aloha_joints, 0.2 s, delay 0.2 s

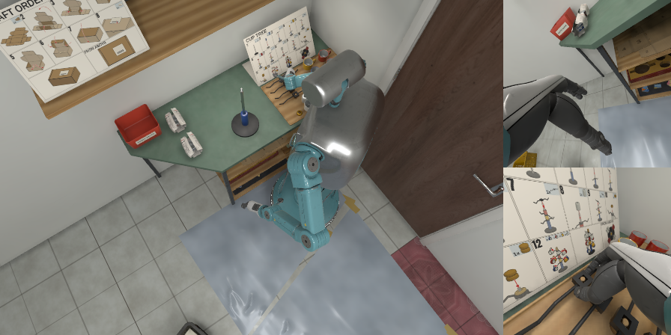R joints 7 35 -34 82 -14 -74 145, 409 -427 816, 47 -4 -88, -10 -100 0, 16, tips 15 25 124, 15 69 125, 6 43 69. L joints -45 40 -5 108 -5 -22 44, 189 360 800, 0 0 -100, -100 0 0, 96, tips 15 12 123, 21 -106 124, 4 -106 125. Torso joints 457. Base. Camera -52 740 2586, 19 -31 -93, -89 -46 -3
[-0.792, 0.689, -0.092, 1.879, -0.083, -0.384, 0.771, 1.00, 0.015, 0.012, 0.123, 0.021, -0.106, 0.124, 0.004, -0.106, 0.125, 0.117, 0.607, -0.588, 1.437, -0.243, -1.284, 2.529, 0.17, 0.015, 0.025, 0.124, 0.015, 0.069, 0.125, 0.006, 0.043, 0.069, 0.457, 0.000, 0.000, 0.000]

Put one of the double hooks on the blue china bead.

[-0.792, 0.689, -0.092, 1.879, -0.083, -0.384, 0.771, 1.00, 0.015, 0.012, 0.123, 0.021, -0.106, 0.124, 0.004, -0.106, 0.125, 0.113, 0.614, -0.583, 1.458, -0.238, -1.298, 2.523, 0.02, 0.016, 0.037, 0.121, 0.017, 0.058, 0.122, 0.006, 0.043, 0.065, 0.457, 0.000, 0.000, 0.000]
